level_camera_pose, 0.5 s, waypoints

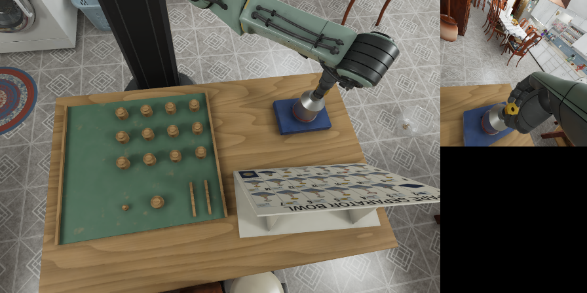R 315 529 377, 0 100 0, 60 0 80, 27, tips 20 33 148, 31 77 150, 9 80 150, -13 51 67. Base. Camera 707, 6 94 35, 100 -6 0
R579632344500600500560500580027t500500500i500500500m500500500r500500500 B500500500

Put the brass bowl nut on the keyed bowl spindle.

R579634344500600500560500580012t500514497i499495498m500491497
